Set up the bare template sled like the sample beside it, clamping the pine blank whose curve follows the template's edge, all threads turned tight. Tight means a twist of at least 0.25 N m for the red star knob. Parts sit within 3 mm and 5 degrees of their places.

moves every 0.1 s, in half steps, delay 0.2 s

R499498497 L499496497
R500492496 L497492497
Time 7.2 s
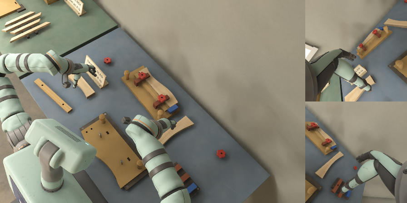C559 R522731357500600500576500564081t513490603i518589604m503590605e530692271 L446752426500600500424500436081t513510603i518411604m503410605e360735424

R498482495e498488499 L497482497e496478494
R496470494503500499500e495474498 L498470495501500498500e490456489
R494458493e493460497 L494458493e486438483
R496452494e490456498 L494452493e487426481
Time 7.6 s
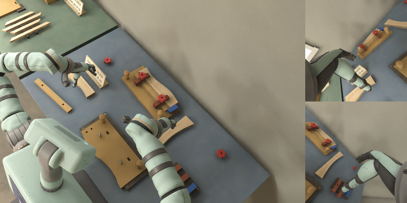C559 R521728356500600500576500564081t513490603i518589604m503590605e530689270 L446748426500600500424500436081t513510603i518411604m503410605e359731422

R498446495e489454500 L498444495e489420480
R501446498e489456500 L499446497e492420479
R503452499e491458500 L500452500e490424478
R501460498e492460499 L501458498e492426479
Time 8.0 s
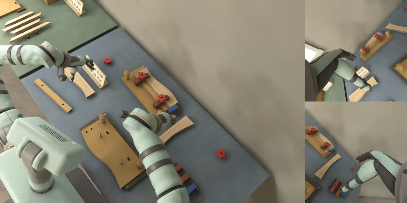C559 R521717356500600501576499564081t513490603i518589604m503590605e527681269 L445738425501600500424501436081t513510603i518411604m503410605e356719419

R499462497e492460499 L499460497e492428479
R499460497e494460499 L499458497e493426477
R499458497e494460499 L500456496e493420475
R502458496e494460499 L500456496e495416472
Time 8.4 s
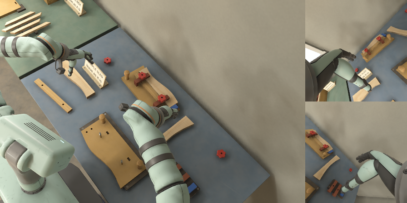C559 R521708356500600501576499564081t513490603i518589604m503590605e525671269 L445729426500600500424500436081t513510603i518411604m503410605e354702414

R502458496e494462499 L499456497e496416470
R501458498e493462501 L499458497e498420471
R501460498e495464502 L499460497e500424474
R501462498e496464500 L500462500e502424475
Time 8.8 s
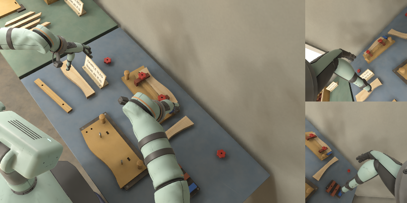C559 R521699356500600501576499564081t513490603i518589604m503590605e523662268 L445720425501600500424500436081t513510603i518411604m503410605e353684409

R501464498e496464500 L500462500e506426476
R501462498500500500500e495464502 L499460497e506430476
R502462496e497466503 L500460496e507432479
R501464498e499466502 L501464498e510434482
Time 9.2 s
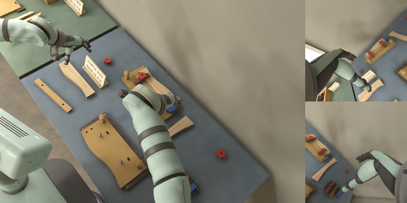C559 R521691356500600500576499564081t513490603i518589604m503590605e522654268 L445712426500600500424500436081t513510603i518411604m503410605e353668403

R501472498500500500500e501466503 L501470498e511436485
R501484498e501480503 L501482498500500500500e510456487
Le508480492
hold
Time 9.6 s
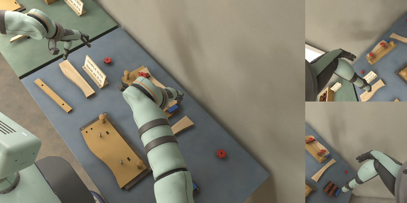C559 R521684357500600500576500564081t513490603i518589604m503590605e522645268 L446705426500600500424500436081t513510603i518411604m503410605e355651398

R501494498500500500500
hold
hold
R506518487500488500500t500504501i500497501m500496500
